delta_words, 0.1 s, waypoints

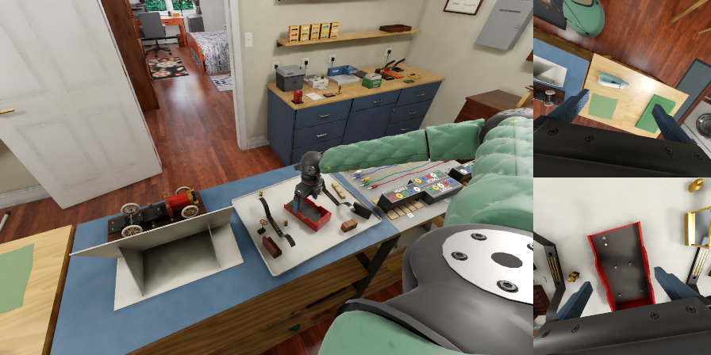R 164 722 657, 0 100 0, 74 0 67, 108. L -768 133 -103, 0 100 0, -83 0 -56, 110. Base. Head -34 41. Camera 789, 0 66 75, 100 0 0

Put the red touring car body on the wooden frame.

R right 5 down 7 ccw 1 L left 1 B500500500
